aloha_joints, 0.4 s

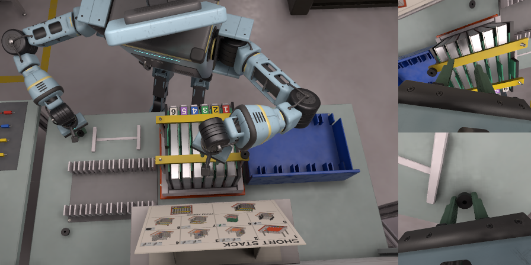R joints 92 66 -99 114 69 -68 2, 394 -336 774, 0 0 -100, 78 -62 0, 29. L joints 131 54 -85 107 106 -105 44, 453 273 1122, 0 0 -100, -22 -98 0, 44. Torso joints 436. Base. Camera 761 310 2119, -36 -9 -93, -27 96 1
[2.293, 0.936, -1.486, 1.871, 1.853, -1.832, 0.763, 0.40, 1.599, 1.153, -1.726, 1.997, 1.206, -1.190, 0.028, 0.27, 0.436, 0.000, 0.000, 0.000]

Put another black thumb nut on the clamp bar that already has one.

[2.292, 0.937, -1.486, 1.871, 1.853, -1.832, 0.762, 0.40, 1.613, 1.137, -1.717, 2.011, 1.213, -1.216, 0.033, 0.00, 0.436, 0.000, 0.000, 0.000]
